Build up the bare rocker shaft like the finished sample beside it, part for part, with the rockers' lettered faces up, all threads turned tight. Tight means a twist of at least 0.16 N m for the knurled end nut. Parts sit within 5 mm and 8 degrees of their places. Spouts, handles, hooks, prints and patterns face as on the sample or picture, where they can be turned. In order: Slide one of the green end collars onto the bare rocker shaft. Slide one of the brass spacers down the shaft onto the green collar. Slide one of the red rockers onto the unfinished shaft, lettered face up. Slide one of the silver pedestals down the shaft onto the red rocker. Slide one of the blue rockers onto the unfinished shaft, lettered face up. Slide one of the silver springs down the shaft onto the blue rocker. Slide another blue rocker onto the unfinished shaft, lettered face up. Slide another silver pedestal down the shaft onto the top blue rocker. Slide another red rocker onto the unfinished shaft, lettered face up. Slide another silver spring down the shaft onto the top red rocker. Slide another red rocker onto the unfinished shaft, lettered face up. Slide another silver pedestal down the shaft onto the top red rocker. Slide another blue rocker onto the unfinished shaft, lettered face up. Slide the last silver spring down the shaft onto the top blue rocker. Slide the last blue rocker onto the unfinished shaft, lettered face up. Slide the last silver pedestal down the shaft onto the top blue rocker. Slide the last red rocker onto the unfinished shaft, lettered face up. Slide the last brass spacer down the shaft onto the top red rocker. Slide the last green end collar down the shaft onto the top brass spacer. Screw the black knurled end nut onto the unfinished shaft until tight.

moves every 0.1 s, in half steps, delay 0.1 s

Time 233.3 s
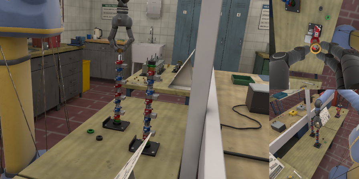C516 R481537576500600500402500518019t500479676i515524678m485517676e435417485

R497524504e501516497
R497526504m500499499
R496526502
R496526502
R498518501
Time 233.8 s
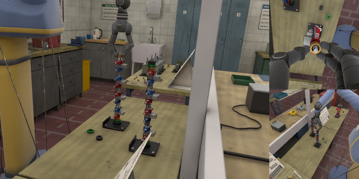C516 R481544576500600500402500517019t500478677i515524678m485517677e437421486

R499510503t500504499i500494499
Rt500501500i500498500
Rt500499500i500501500m500501500
Rt500498500i500502500m500502500
Rt500497499i500503499m500504500
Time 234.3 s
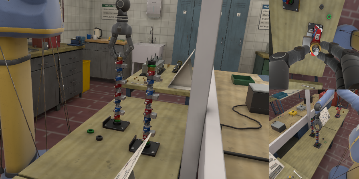C516 R481547576500600500402500518022t500477677i515525679m485518677e438423486

Rt500496499i500504499m500505500
Rt500489500i500510500m500513501
Ri500507500m500512501
Ri500504500m500509501
hold
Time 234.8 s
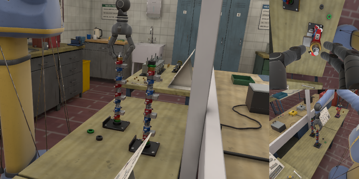C516 R481547576500600500402500517041t500468677i515533678m485529677e438423486

hold
Rm500501500
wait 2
R493486490
R486478473
R478486448
R471504430e430516446
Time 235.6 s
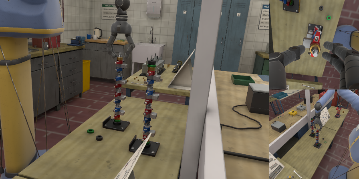C516 R480546575500600500402500518045t500465677i515534678m485533678e435422483

R467520422e424524444
R469532430t500499500i500501500m500502500e433532453
R475538450
R484530472
R488516490
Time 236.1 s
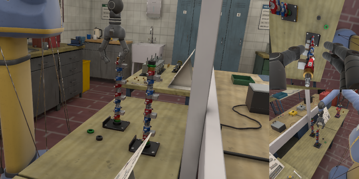C516 R473550556500600501402500517046t500465677i515534678m485534678e418428471

hold
hold
hold
R498498501t500499500
Rt500491503i500508503m500508503
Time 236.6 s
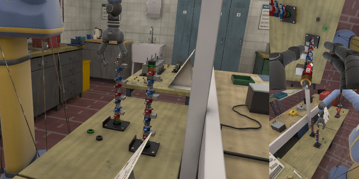C516 R472554554500600500402500517047t500465677i515534678m485535678e416430470

Rt500473505i500526505m500526505
Rt500456502i500538503m500538503
Rt500458498i500545497m500545497
Rt500469495i500532495
Rt500485496m500518496
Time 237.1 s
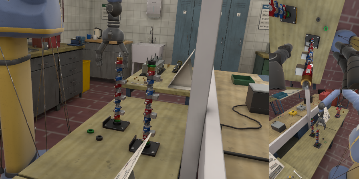C516 R472554553500600500402500518127t500423681i515573682m485573682e416430470

hold
hold
R490518494t500504500i500497500m500496500
R482542487t500512500i500489500m500488500
R471572483i500489500m500489500
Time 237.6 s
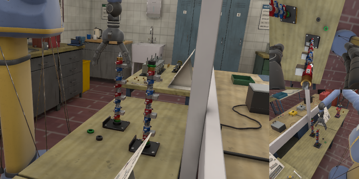C516 R471555553500600500402500518152t500409677i515589678m485589678e416431470

R465592484t500509499i500490499m500490499e487540488
R461608489t500507499i500490499m500490499
R462614495t500506500i500489500m500489500
R462618499t500506500i500488500m500488500e510558502
R461618502t500507500i500488500m500488500e512554505
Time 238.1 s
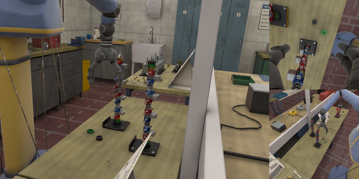C516 R463581549500600500402500518123t500425677i515570678m485570678e416442469

R460618505t500507500i500489500m500488500e514558511
R461618507t500508500i500488500m500488500e516560510
R461618507t500508500i500488500m500488500e518562513
R462616506t500509500i500488497m500488496
R464612505t500509499i500488490m500488490
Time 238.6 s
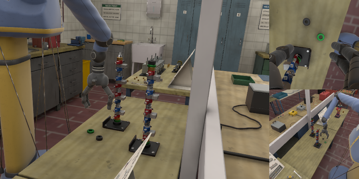C516 R454614550500600499402500517093t500436677i515552678m485552678e423457473

R467606506t500510499i500488484m500487483
R475584504t500509500i500494491m500495493
R482560505t500512493i500496492m500496492e487552502
R491528505t500512488e482534496
Rt500512485e486514494
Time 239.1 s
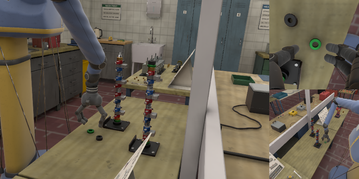C516 R447639551500600500402500517062t500452675i515536664m485536664e426474477

Rt500508493i500498498m500499498
R498498501t500502503i500497498m500498499
R499502503t500498503i500500499m500500501
R499518503t500500495i500501501m500501501e494520501
R500536504t500501497i500500501m500499500e485542501
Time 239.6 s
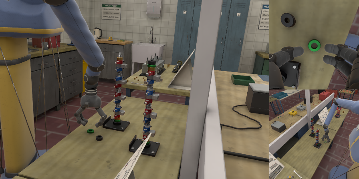C516 R446641551500600500402500518048t500463666i515533659m485533660e424476476

R498542501t500501496i500501501m500501500e478550500
R498536501e478544500
R498526501t500500497i500501500m500501500e487528500
R497516504t500500498e495518503
R499508503
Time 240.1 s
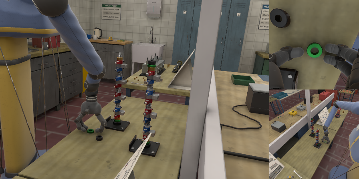C516 R446650551500600500402500518048t500464660i515534660m485534660e421486477

R498504501
Rt500504501i500496501m500496501
Rt500512501i500488501m500488501
hold
Rt500512500i500488500m500488500
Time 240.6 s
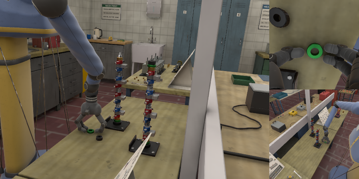C516 R446651551500600500402500517044t500466658i515532659m485532659e421487477

Rt500497500i500501500m500488500
Rt500498499i500499499m500501499
Rt500500498i500497499m500501499
Rt500504498i500496499
Rm500501500
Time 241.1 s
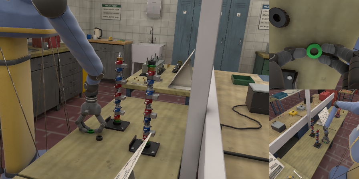C516 R446651551500600500402500517030t500471658i515525659m485522659e421487477

Rt500505499i500495500m500498500
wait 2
R498494501
R498484501
R499464503t500505499i500494499
R502444504
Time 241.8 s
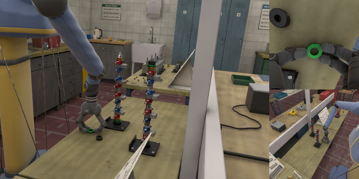C516 R446650551500600500402500518028t500473658i515525660m485522659e420486477

R508416507
R514392506e486444478
R516380505e486436478
R516374505e482436478
R519370506i500493497m500497499e480438479
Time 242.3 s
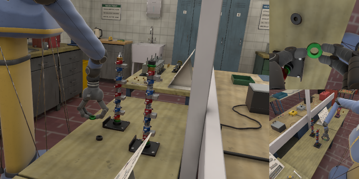C516 R449627552501600500402501518028t500473658i515525661m485522660e416474471

R518370504e478442480
R520372503e482448487
R520370503e481446485
R522368504e486444489
R521372505
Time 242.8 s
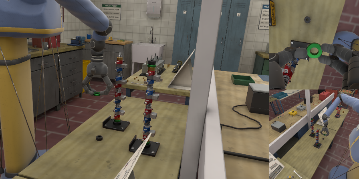C516 R454593552501600500402501518028t500473659i515525660m485521660e410459466

R524370508
R525374510
R530374523e515450508
R534380536e533446517
R541390549
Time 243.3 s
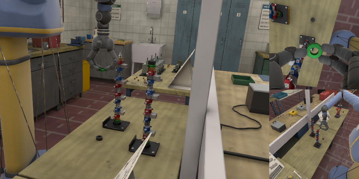C516 R461561554501600501402501518028t500473659i515525660m485521660e409446465

R542408555
R539432550e554454535
R532458540e543452532
R518478522e519468515
hold
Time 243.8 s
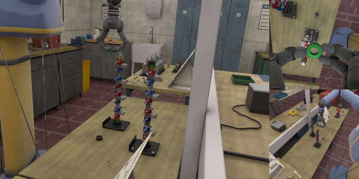C516 R471540566500600500402500518028t500473659i515525660m485521660e423433474

hold
hold
R508496516e512486510
R520498530e528464524
R531500543i500493497m500498500e542450539
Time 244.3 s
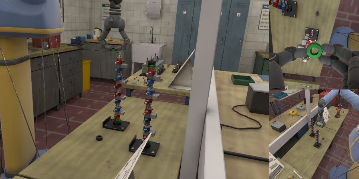C516 R472539567500600500402500518028t500473659i515525660m485521660e425430475

R534500545e547462544
R524500535e532484528
R513504520e514500511
R502508508
R497512504
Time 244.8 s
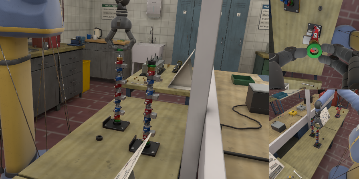C516 R480540576500600500402500518028t500473659i515524660m485521660e436421485

R496518502
R497524504
R498524505
R499520503
R498514501
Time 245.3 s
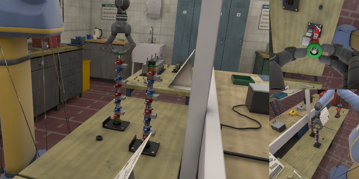C516 R480546577500600500402500517028t500473659i515524660m485521660e438424485

R496508502t500504499i500495498
R497502504t500501500i500498500m500499500
Rt500499500i500501500m500501500
Rt500498500i500502500m500503500
Rt500497499i500503499m500504500
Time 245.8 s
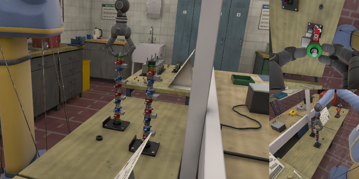C516 R480548576500600500402500518029t500472659i515525661m485521660e438426485

Rt500496500i500504500m500505500
Rt500493500i500508500m500510500
Rt500496500i500506500m500509500
hold
Ri500501500
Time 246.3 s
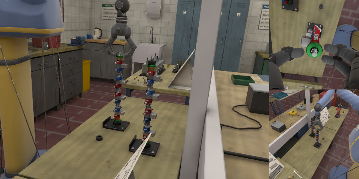C516 R480549577500600500402500517044t500465659i515533660m485531660e438426485

hold
hold
R492488484
R484482463
R474498435e434512450
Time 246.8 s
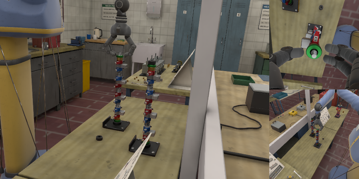C516 R480547574500600500402500517046t500465659i515534660m485533660e437426484

R468526415e421526442
R471556412e421542442
R474578419500498500500t500502500i500498500m500498500e433550453
R481596436t500501500i500498499m500498499
R484608450498496501500t500502500i500498500m500498500
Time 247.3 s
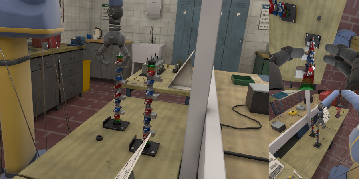C516 R473560553500600501401500517045t500466659i515533660m485533660e419433471

R483614462497496499500e485554488
R481614467499496498500e489550492
R480612470501496497500e492548493
R480614470501494497500
R478616471499494498500
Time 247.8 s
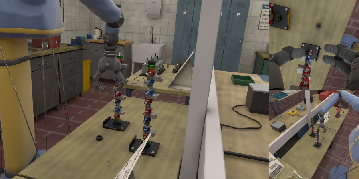C516 R469592542499600500401499513042t500467659i515531660m485531660e416446468

R479616472499496498500e504554503
R478614475501496497500e505548504
R477616473501496497500e509550509
R478610475501496497500e511554512
R479602477
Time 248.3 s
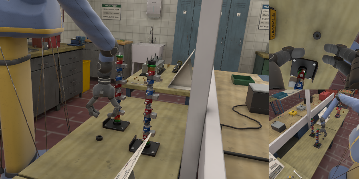C516 R464624534499600500400499508042t500467659i515531660m485531660e419459471

R485580483e499552507
R488558490e487552502
R494528496
hold
R500496504
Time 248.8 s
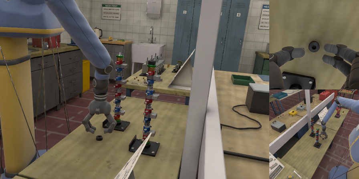C516 R461640530500600500400500508042t500467659i515531660m485531660e419471472

hold
hold
hold
R499516503e497524504
R497536504e494542505
R496542502e489550505
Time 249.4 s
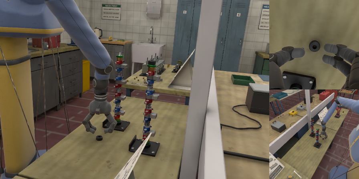C516 R461641531500600500400500508042t500467659i515531660m485531660e418473472

R498532501e486542503
R498524501e493530504
R498518501e500516504
Re502508504
hold
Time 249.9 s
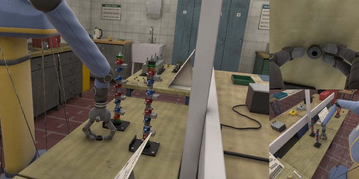C516 R461650531500600500400500508042t500467659i515531660m485531660e417482473

Rt500509500i500492500m500492500
Rt500512500i500488500m500488500
Rt500511500i500488500m500488500
Rt500508500i500488500m500488500
R496500502t500495500i500500499m500502500
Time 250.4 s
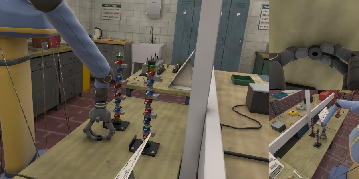C516 R461651531500600500400500508025t500476658i515523660m485523660e417482473

Rt500497498i500500498m500502498
Rt500500497i500500498m500502498
R498500501
Rt500504499i500497500m500498500
Rt500504500i500496500m500497500
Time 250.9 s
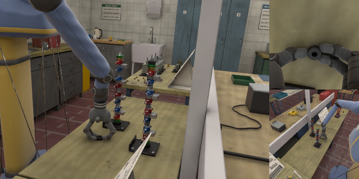C516 R461651531500600500400500508024t500475657i515522659m485521659e417482474

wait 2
Ri500496499
R498496501
R498488501t500503499
R499472503500496500500
R499450503500490500500
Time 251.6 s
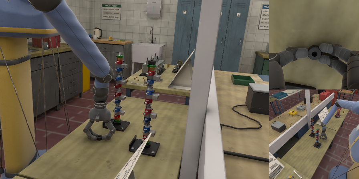C516 R461650531500600500400500508022t500476658i515521660m485520659e416482473

R498424505500478500500t500504499i500496499m500497500
R496400509500462500500
R493382513500446500500
R493378517500436500500e476438479
R493376522499430503500
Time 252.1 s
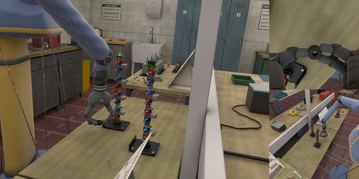C516 R460629532501600500402501481022t500476658i515521660m485520660e410470467

R494378523499426503500
R496382527499424503500
R494384528501422502500
R498388530501422502500e490456494
R502388535498420501500i500495498m500496498
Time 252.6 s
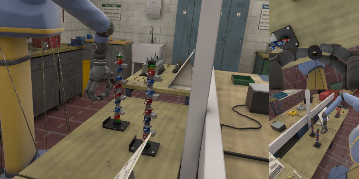C516 R459598538501600500435501424022t500476658i515521660m485520661e403457463

R507390539498420501500
R508392543499420503500
R515394546499422503500e526458511
R521396550499422503500e539456519
R531396556499424503500e548454523
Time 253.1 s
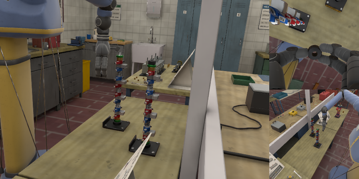C516 R461567548501600500509500400022t500476658i515521660m485520660e406446464

R539398563501426502500e553452529
R547406566500432500500e562452538
R552412568498436501500e569452543
R549430565501450502500e564454546
R538456557501464502500e554452544
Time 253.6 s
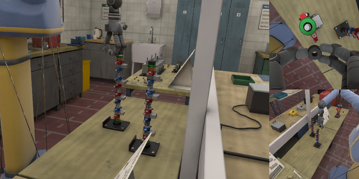C516 R472545563501600500563499423022t500476658i515521660m485520660e422433473

R522476538500480500500e534460532
R507488519500492500500e510478511
hold
R497496499
hold
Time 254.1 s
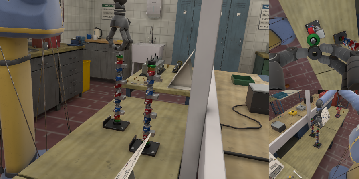C516 R477539571500600500576500435022t500476658i515521660m485520660e430424480

hold
hold
R498498505
hold
R499496503
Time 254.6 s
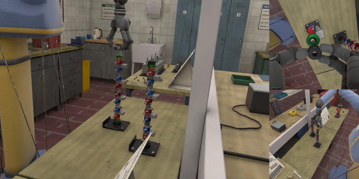C516 R478539571500600500576500435022t500476658i515521660m485520660e431424480

hold
hold
R501502515500496500500e509488509
R507506528500492500500e523474522
R508506525e518480518
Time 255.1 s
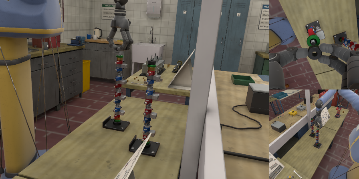C516 R478540573500600500577500436022t500476658i515521660m485520660e432423481

R504506516
R496502506499498498500
hold
hold
Rt500503500
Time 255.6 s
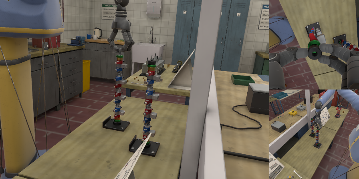C516 R479541575500600500579500438022t500476658i515521660m485520660e435420485

R500498504500498500500
R500502504500490500500
R499504503500482500500
R496506502500476500500
R496506502500476500500
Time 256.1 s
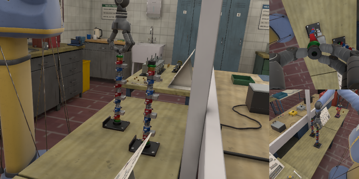C516 R480542575500600500584500446022t500476659i515521660m485520660e436420485

R496502502500486500500
hold
hold
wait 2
R496496500
hold
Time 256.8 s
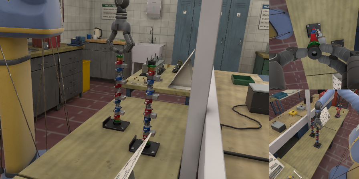C516 R480543575500600500588500453022t500476659i515521661m485520660e436421485

hold
R496502500
R496506500
R496506500
hold
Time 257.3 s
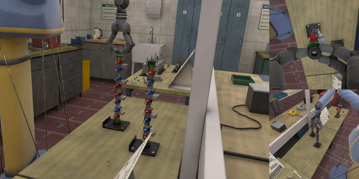C516 R480544575500600500588500453022t500476659i515521660m485519660e436422485

hold
R496500500500538500500e495504496
R496498502500578500500
R496498502500596500500
R497498504500598500500e497510495
R497498504500598500500
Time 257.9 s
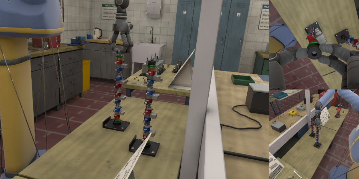C516 R480544575500600500567500426022t500476659i515521660m485519660e436423484

R497498504500598500500
R497498504500596500500e495508494
R497498504500596500500
R497498504500596500500
R499498503500596500500e495510494
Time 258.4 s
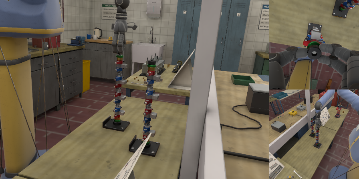C516 R480544576500600500484500401022t500476659i515521660m485519660e436424484

R499498503499596498500
R499498503497596499500
R499498503500596500500e495510494
R499498503500596500500
R498498501500596500500
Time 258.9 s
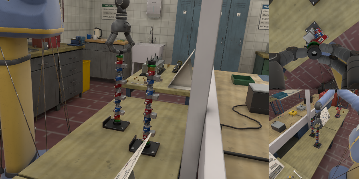C516 R480544576500600500409500459022t500476659i515521660m485520660e436426484

R498498501500596500500e495510496
R498498501500596500500
R500498500500596500500
R500498500500596500500e496510497
R498498501497596499500
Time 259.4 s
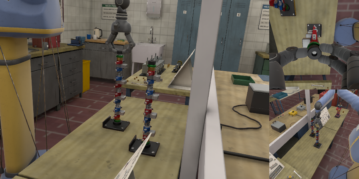C516 R480544575500600501410500543022t500476659i515521661m485520660e435428483

R498500501497596499500e498508496
R498500501500598500500
R498498501500596500500e491506491
R497498499500596500500
R498498501500596500500
